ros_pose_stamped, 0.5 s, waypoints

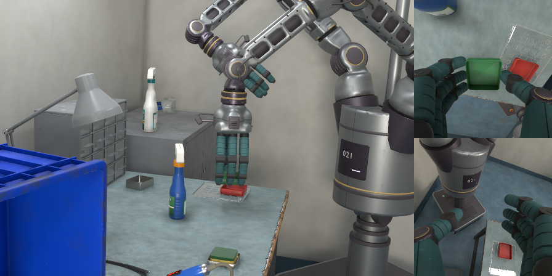R 480 -217 370, -55 60 -58, 57 78 26, 100, tips 0 -65 232, 37 62 234, 0 62 234, -37 63 235. L 786 30 117, 0 1 -100, -51 -86 -1, 80, tips 0 56 232, 37 -52 235, 0 -52 235, -37 -52 235. Camera 1766 1417 578, -53 -83 -20, -85 53 5
right_pose: {position: {x: 0.4803, y: -0.2171, z: 0.3698}, orientation: {x: -0.222, y: -0.860, z: -0.250, w: 0.386}}
right_gripper: {position: 0.0996}
right_thumb: {thumb_x: 0.0000, thumb_y: -0.0654, thumb_z: 0.2320}
right_index: {index_x: 0.0368, index_y: 0.0625, index_z: 0.2344}
right_middle: {middle_x: 0.0000, middle_y: 0.0625, middle_z: 0.2344}
right_ring: {ring_x: -0.0368, ring_y: 0.0632, ring_z: 0.2347}
left_pose: {position: {x: 0.7856, y: 0.0301, z: 0.1171}, orientation: {x: -0.964, y: 0.265, z: 0.000, w: 0.006}}
left_gripper: {position: 0.0796}
left_thumb: {thumb_x: 0.0000, thumb_y: 0.0563, thumb_z: 0.2317}
left_index: {index_x: 0.0368, index_y: -0.0515, index_z: 0.2346}
left_middle: {middle_x: 0.0000, middle_y: -0.0516, middle_z: 0.2346}
left_ring: {ring_x: -0.0368, ring_y: -0.0517, ring_z: 0.2346}

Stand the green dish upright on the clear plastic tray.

right_pose: {position: {x: 0.4803, y: -0.2168, z: 0.3699}, orientation: {x: -0.223, y: -0.860, z: -0.249, w: 0.386}}
right_gripper: {position: 0.1006}
right_thumb: {thumb_x: 0.0000, thumb_y: -0.0664, thumb_z: 0.2321}
right_index: {index_x: 0.0369, index_y: 0.0626, index_z: 0.2341}
right_middle: {middle_x: 0.0000, middle_y: 0.0626, middle_z: 0.2341}
right_ring: {ring_x: -0.0369, ring_y: 0.0628, ring_z: 0.2347}
left_pose: {position: {x: 0.7547, y: -0.1064, z: 0.0864}, orientation: {x: -0.929, y: 0.371, z: -0.002, w: 0.002}}
left_gripper: {position: 0.0646}
left_thumb: {thumb_x: 0.0000, thumb_y: 0.0397, thumb_z: 0.2288}
left_index: {index_x: 0.0369, index_y: -0.0428, index_z: 0.2335}
left_middle: {middle_x: 0.0000, middle_y: -0.0429, middle_z: 0.2334}
left_ring: {ring_x: -0.0369, ring_y: -0.0429, ring_z: 0.2334}
